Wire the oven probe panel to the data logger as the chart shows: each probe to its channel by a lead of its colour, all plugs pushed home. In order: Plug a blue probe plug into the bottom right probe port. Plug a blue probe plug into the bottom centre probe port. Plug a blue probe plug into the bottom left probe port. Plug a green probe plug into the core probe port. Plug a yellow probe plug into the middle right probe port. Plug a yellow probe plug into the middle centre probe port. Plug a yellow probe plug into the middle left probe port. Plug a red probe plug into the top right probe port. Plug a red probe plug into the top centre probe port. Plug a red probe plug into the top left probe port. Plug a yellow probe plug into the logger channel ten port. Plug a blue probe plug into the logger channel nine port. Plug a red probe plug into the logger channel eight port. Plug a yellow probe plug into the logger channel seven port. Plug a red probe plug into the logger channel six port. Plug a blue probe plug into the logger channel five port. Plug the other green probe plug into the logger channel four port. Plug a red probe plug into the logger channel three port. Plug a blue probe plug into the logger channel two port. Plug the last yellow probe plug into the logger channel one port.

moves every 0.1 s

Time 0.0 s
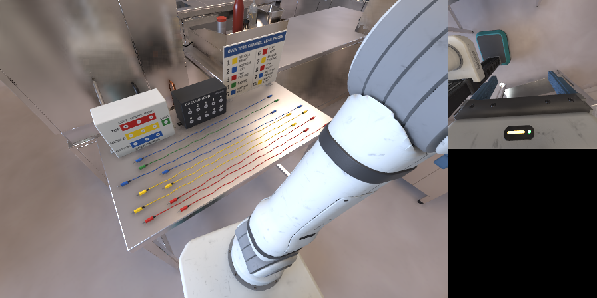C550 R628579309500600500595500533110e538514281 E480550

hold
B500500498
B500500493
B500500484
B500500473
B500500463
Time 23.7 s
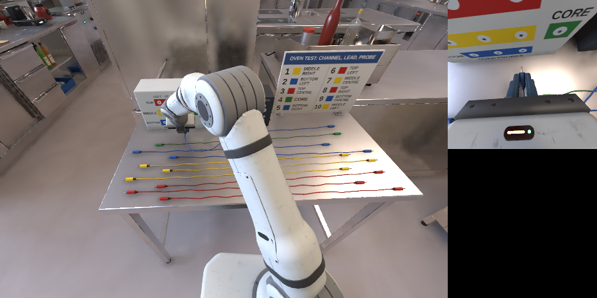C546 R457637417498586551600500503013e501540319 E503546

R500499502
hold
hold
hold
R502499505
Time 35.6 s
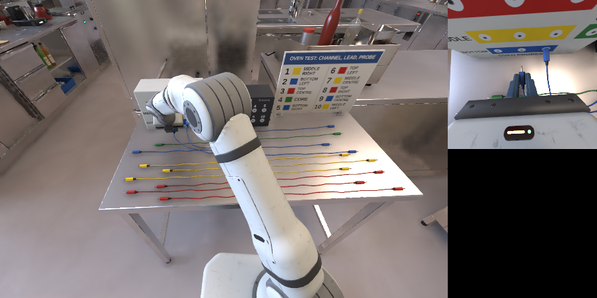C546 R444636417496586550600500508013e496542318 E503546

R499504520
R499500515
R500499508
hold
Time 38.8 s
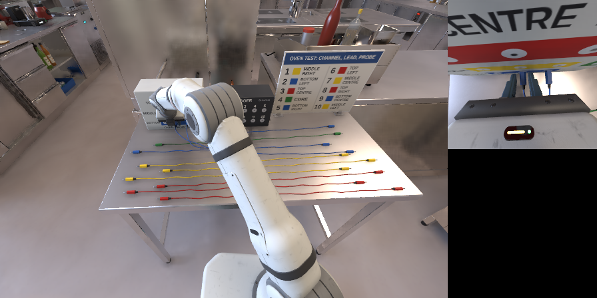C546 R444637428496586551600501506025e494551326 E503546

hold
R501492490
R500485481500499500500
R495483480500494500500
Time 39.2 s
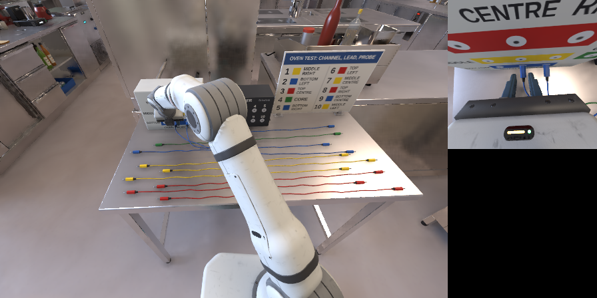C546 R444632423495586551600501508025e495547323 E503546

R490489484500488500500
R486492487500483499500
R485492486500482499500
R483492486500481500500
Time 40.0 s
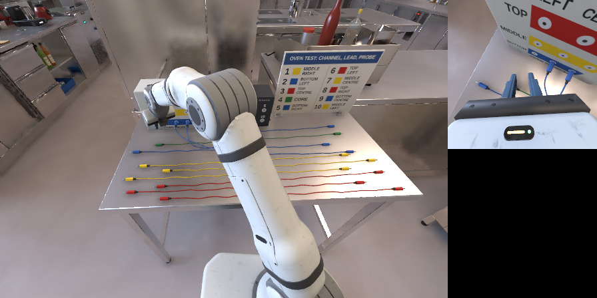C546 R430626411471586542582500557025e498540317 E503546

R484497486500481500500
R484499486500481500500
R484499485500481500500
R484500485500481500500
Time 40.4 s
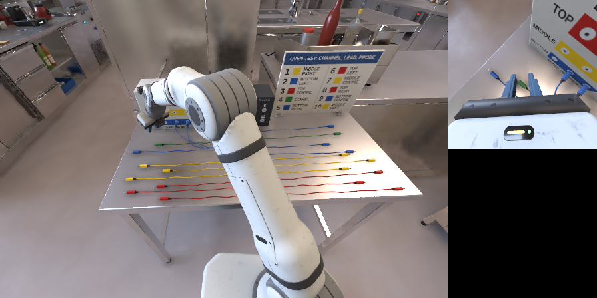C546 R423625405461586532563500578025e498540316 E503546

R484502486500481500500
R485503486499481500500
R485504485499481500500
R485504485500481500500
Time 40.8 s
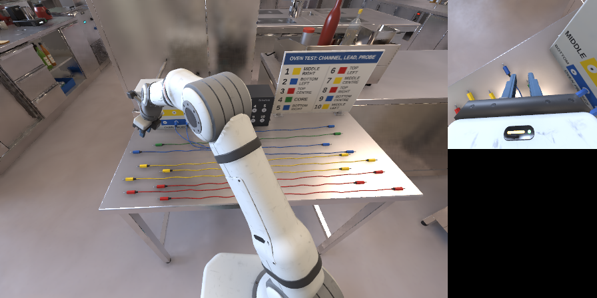C546 R416627399454587519538500592025e496542318 E503546

R485505486500481500500
R487506487500481500500
R488506488500481501500
R489507488500484500500
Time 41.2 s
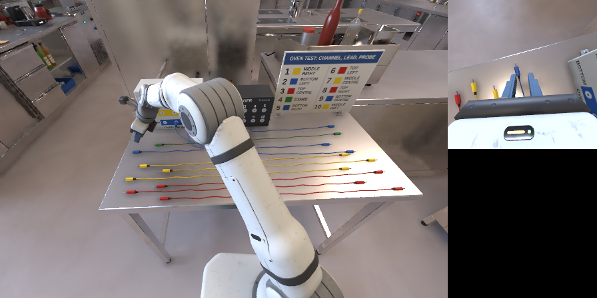C546 R411630394450586506511500599025e493546320 E503546

R489509489500487500500
R489514492500489500500
R491518496500491500500
R495513498
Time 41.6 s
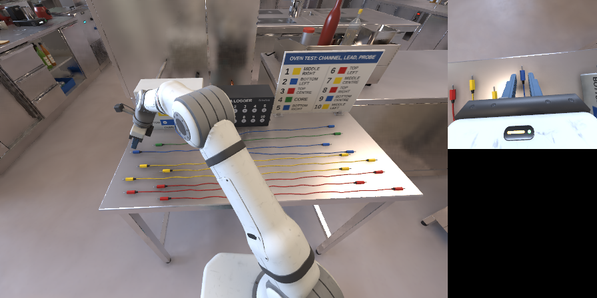C546 R406636391450587498496500600025e490551323 E503546

R498504499
hold
hold
hold
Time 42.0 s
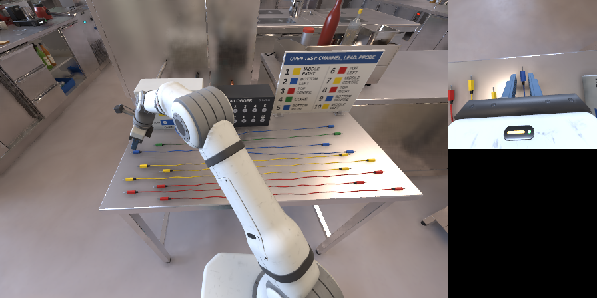C546 R406636391450587498496500600025e489551323 E503546

R498507500
R496514500
R496517500500501500500
R497515499
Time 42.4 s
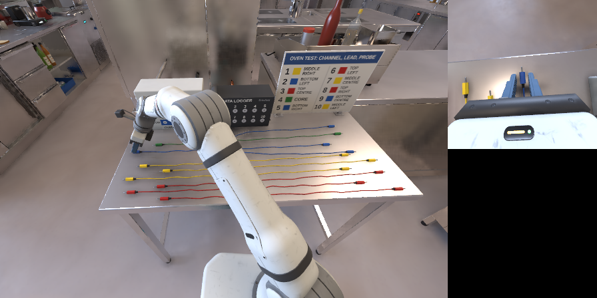C546 R405642391450586499497500600025e488553324 E503546

R498513499
R499513499
R500509500
R500504500
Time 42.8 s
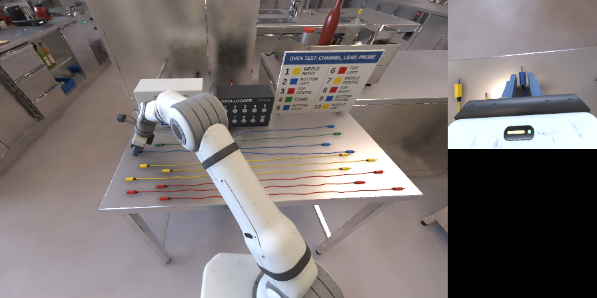C546 R404646391450586499497500600024e487555325 E503546

hold
hold
R500501500500500500475
hold
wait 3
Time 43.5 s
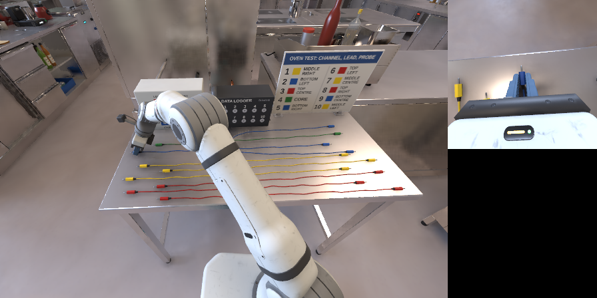C546 R404646391450586499497500600013e487555325 E503546

hold
hold
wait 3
R503489501500502500500
R506477502500505500500
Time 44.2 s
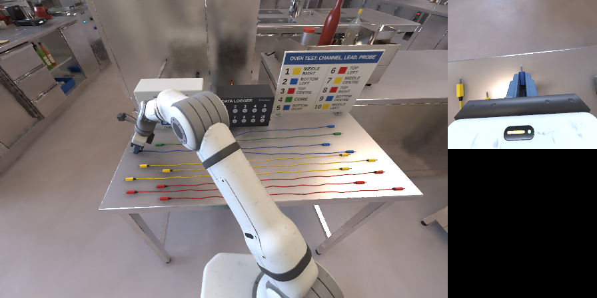C546 R405645391450586499498500600013e487554324 E503546

R509473504500510500500
R509478506500515500500
R509483507500518500500
R509483507500519500500
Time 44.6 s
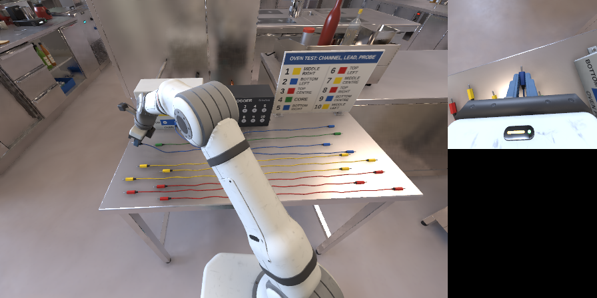C546 R409634393451586511522500598013e491547320 E503546

R510483508500519500500
R510484509500519500500
R511486509500520500500
R511487508500520500500
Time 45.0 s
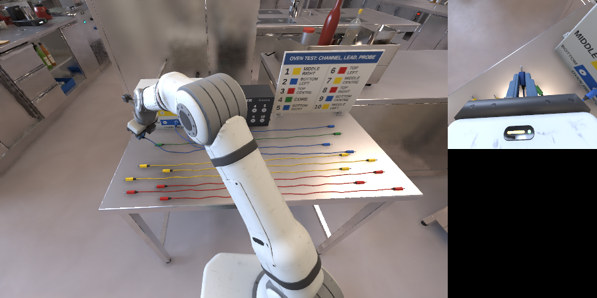C546 R414628397456586525549500587013e494542316 E503546

R511490508500519499500
R511492508500519499500
R512496508500520500500
R512498508500520500500
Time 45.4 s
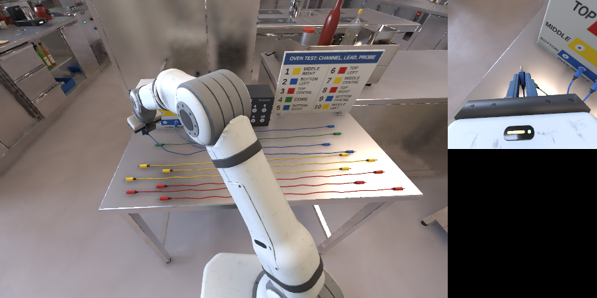C546 R419625401465586536572500569013e495539313 E503546

R512501508500520500500
R512504508500520500500
R512507508500519500500
R511509507500519500500
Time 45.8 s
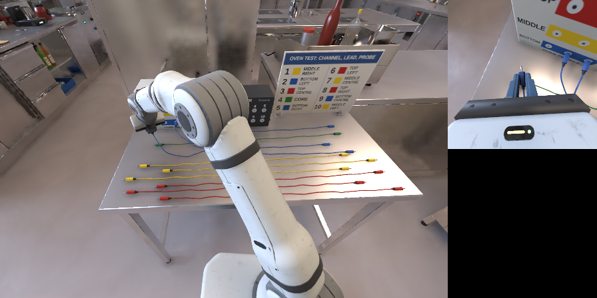C546 R424627404477586545589500546013e494539312 E503546

R511510507500520500500
R511510508500520500500
R510509508500519500500
R509509509500518500500
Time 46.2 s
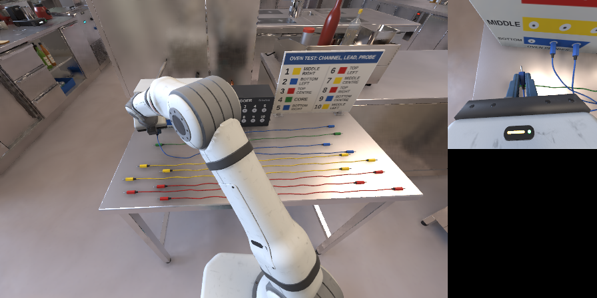C546 R428631407490586549598500519013e491542314 E503546

R508510514501515500500
R507512520501510500500
R504511524500507500500
R501507525500505500500
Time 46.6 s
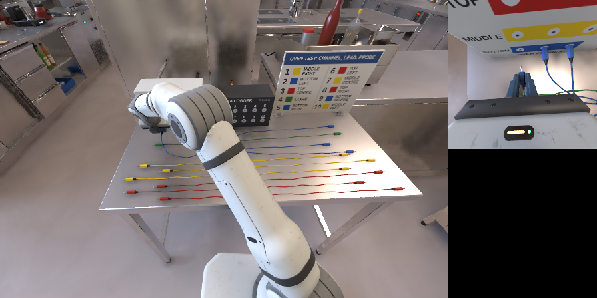C546 R431636416498586551600500504013e488548319 E503546

R499504521
R499501515
R500499508500500500500
hold
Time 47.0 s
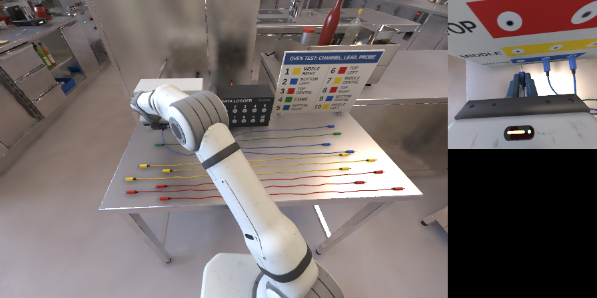C546 R431636422499586551600500503013e487554323 E503546

R500500500
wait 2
R499500503
R499500507
R499500509
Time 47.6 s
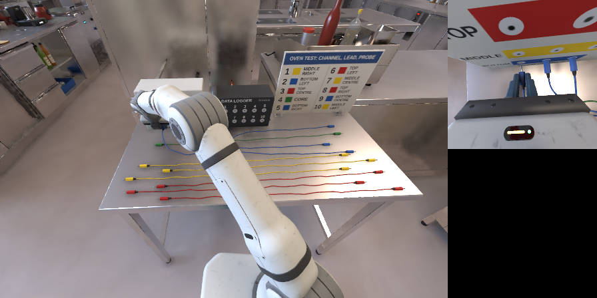C546 R430637423499586551600500503013e487555325 E503546

R500499509
R499498510
R499501511
R499501512
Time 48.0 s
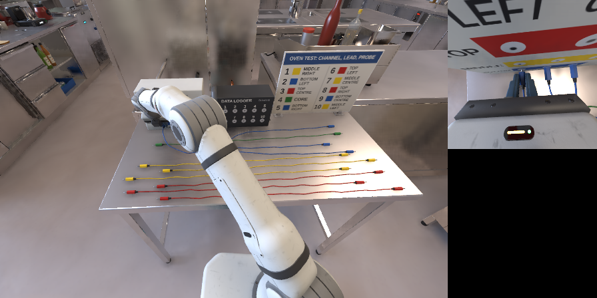C546 R430636427499587550600500502013e486558327 E503546

R499501512
R499501512
hold
hold
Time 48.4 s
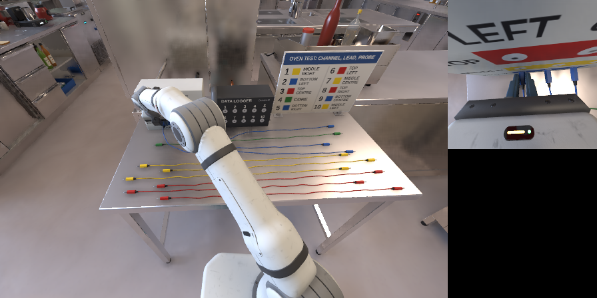C546 R430636429499587549600499502013e486560329 E503546

R500501505
R500501503
R500500500
R500500498
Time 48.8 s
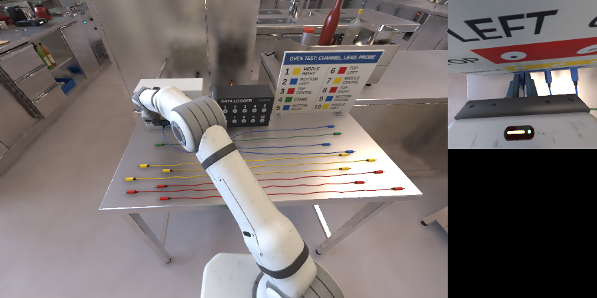C546 R430636428499586550600500503013e486559328 E503546

hold
R500500498
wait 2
R500500499500500500512
hold
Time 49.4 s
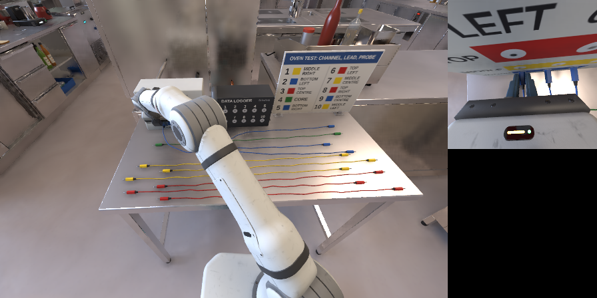C546 R430636428499586551600500503014e486558327 E503546

R500500500
hold
hold
hold
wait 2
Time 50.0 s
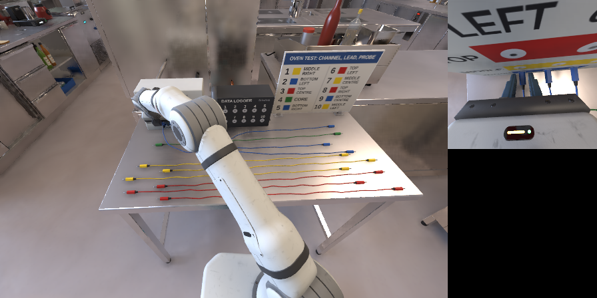C546 R430637428499586551600500503025e486558327 E503546

R501491490
R501484480500499500500
R501483480500493500500
R500489486500487500500
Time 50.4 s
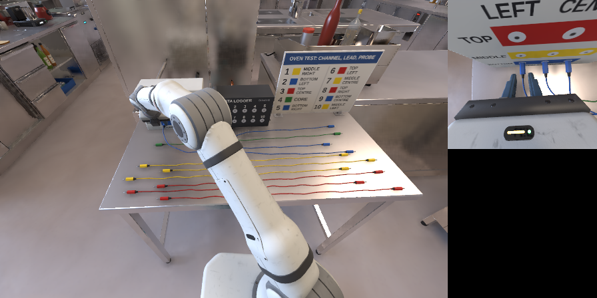C546 R430631421495586551600500510025e488552323 E503546

R500492491499483500500
R499492491499481500500
R499492491500481500500
R499493491500481500500
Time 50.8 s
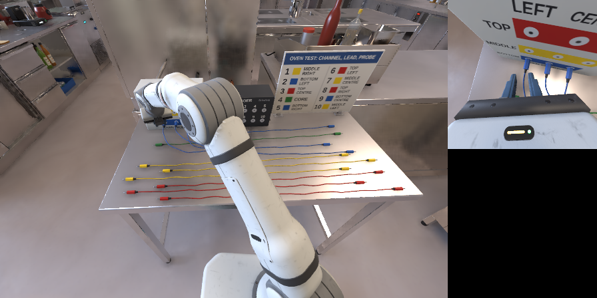C546 R430628417481586547593500537025e493545320 E503546

R500493491500480500500
R500494490500480500500
R500496490500481500500
R500497490500481500500
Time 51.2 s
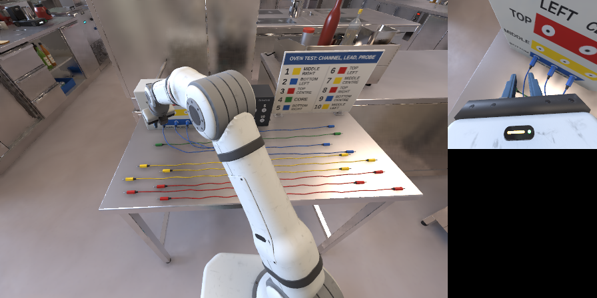C546 R430626413469586540579500562025e498541318 E503546

R499499490500480500500
R500500490500480500500
R500502490500480500500
R500503490500480500500
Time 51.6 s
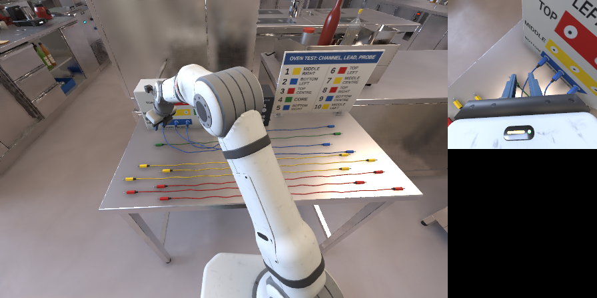C546 R430626409458586529557500582025e501540318 E503546

R500505489500480500500
R501506489500480499500
R501506490500480499500
R500506491499481500500
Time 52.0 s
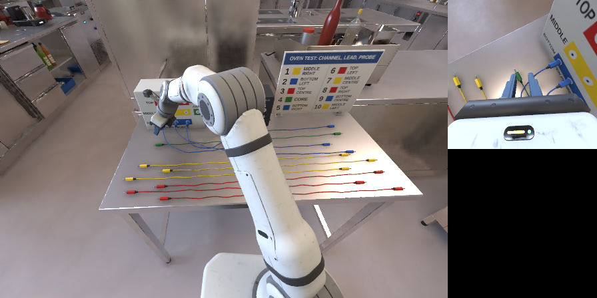C546 R430629404452586516531500595025e502541320 E503546

R500507492499482500500
R499509492500484500500
R497515494500487500500
R495519496500491500500
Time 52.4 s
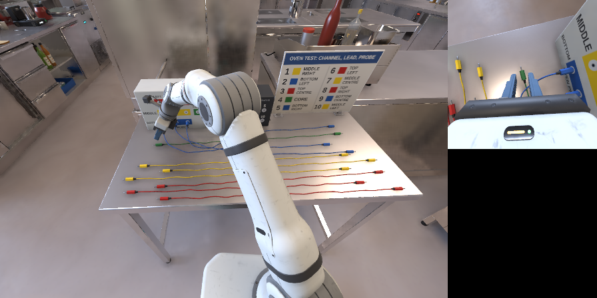C546 R429634402450586505509500600025e501544324 E503546

R496514498500495500500
R498505499
hold
hold
hold
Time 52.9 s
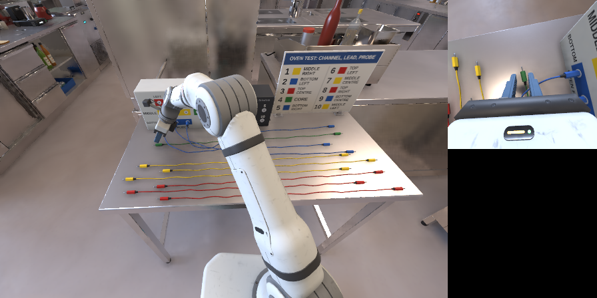C546 R428636401450586503507500600025e500546326 E503546

R499505500500497500500
R498510501500493500500
R497514502500491500500
R497513501500492500500
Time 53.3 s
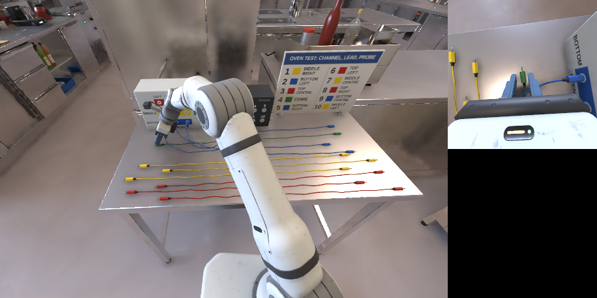C546 R427640401450586499498500600025e499550328 E503546

R498514500500495500500
R499514500
R500509500
hold
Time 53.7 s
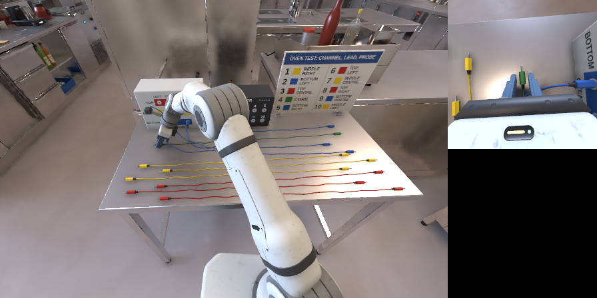C546 R427646402450586497494500600025e498553331 E503546

hold
R500500500500500500476
hold
hold
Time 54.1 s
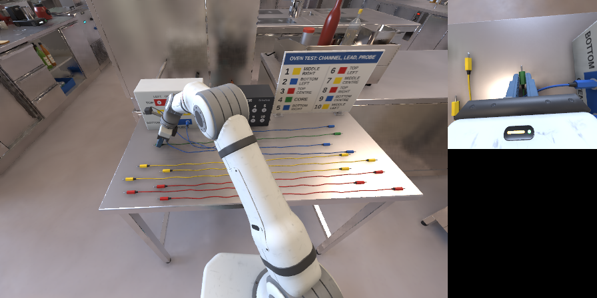C546 R427646402450586497494500600013e498553331 E503546

hold
hold
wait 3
R503487500500502500500
R508475501500505500500
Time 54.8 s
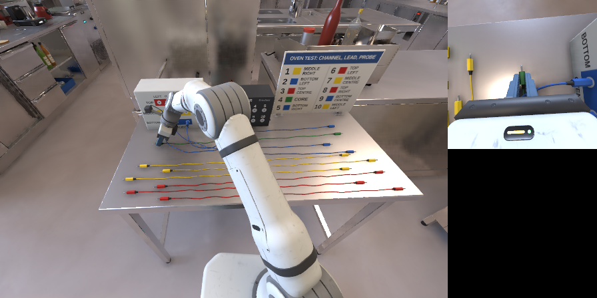C546 R428642402450586498496500600013e498552330 E503546

R512473502500510500500
R514480503500515500500
R516484504500518500500
R518484504500519500500
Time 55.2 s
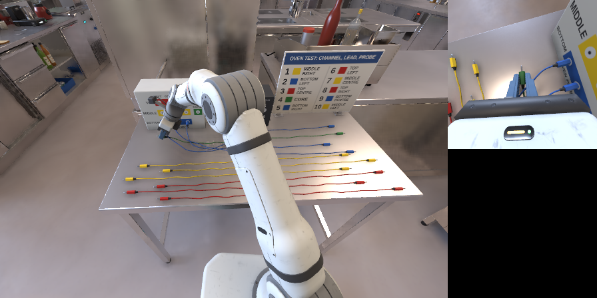C546 R433634403450586507515500599013e503544324 E503546

R519484504500519500500
R519485504500520500500
R520486504500520499500
R520486504500519499500
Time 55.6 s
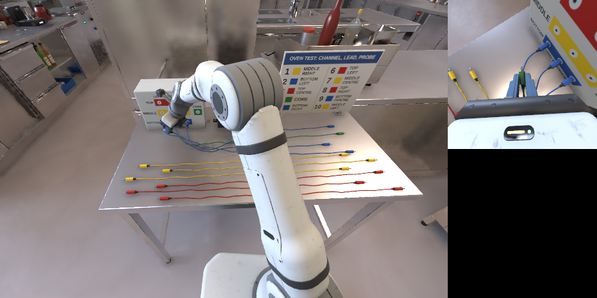C546 R442627405455586523546500589013e508536317 E503546

R519488504500519500500
R520489504500519500500
R520491503500519500500
R520492504500520500500
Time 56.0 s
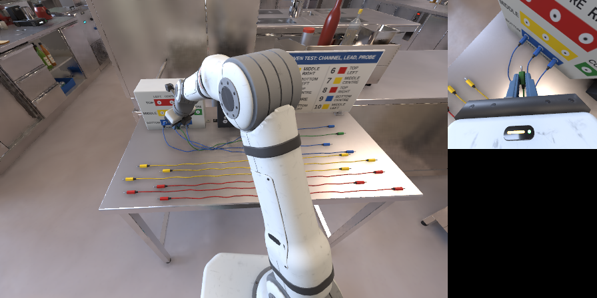C546 R451623406463586535570500572013e511531312 E503546

R520493504500520500500
R520494503500519499500
R521496503500519499500
R521497503500520500500
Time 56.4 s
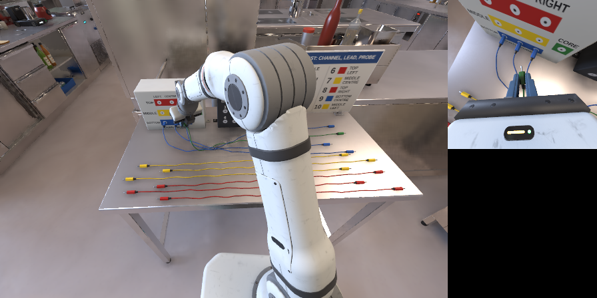C546 R460620408475586544587500549013e513529308 E503546

R520499504500520500500
R518499504500520500500
R516499504500520500500
R515499505500519500500
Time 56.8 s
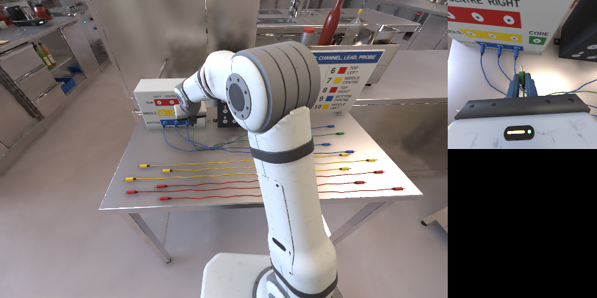C546 R467620409489586549598500521013e514528306 E503546

R514501511500515500500
R513504518500511500500
R508505523500508500500
R502506525500505500500
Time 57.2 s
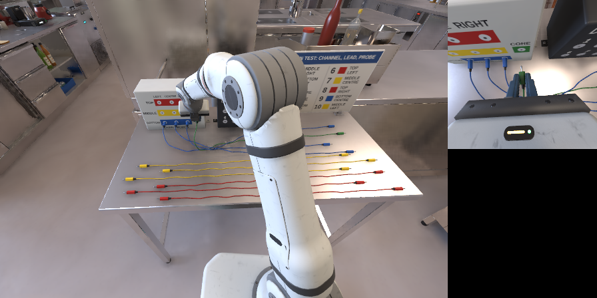C546 R472622417497586550600500506013e512531311 E503546

R500504521
R500502515501501500500
R500499507
R499499502
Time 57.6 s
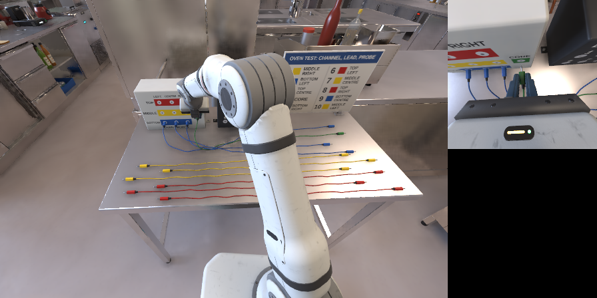C546 R472622423498586551600500505013e511534316 E503546

hold
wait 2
R500499503
R500499507
R499500510
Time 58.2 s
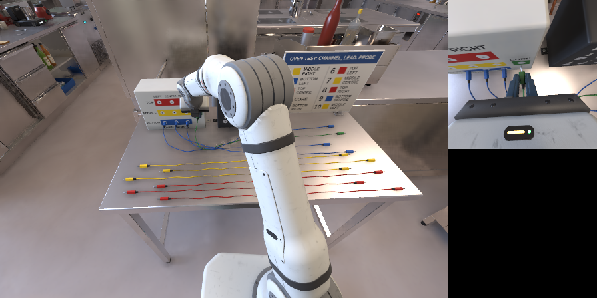C546 R472622424498586551600500504013e511535317 E503546

R499500510
R500499506
hold
hold
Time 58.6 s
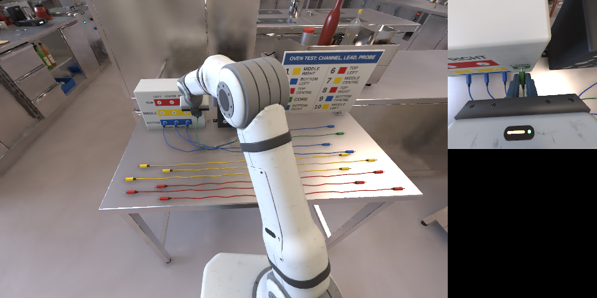C546 R472622427498586551600500505013e510536319 E503546

R499500506
R499500509
hold
hold
hold
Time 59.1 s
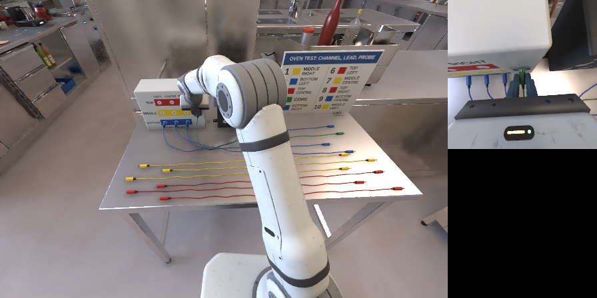C546 R472622428498587550600500504013e510537320 E503546

R499500507
R499500509
R499500509
hold
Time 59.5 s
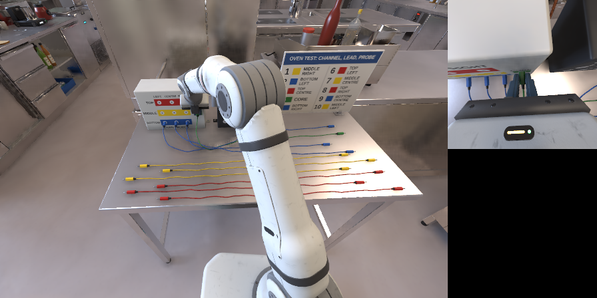C546 R471622429498587550600500504013e510538321 E503546

hold
R499500508
R499500511
R499500512
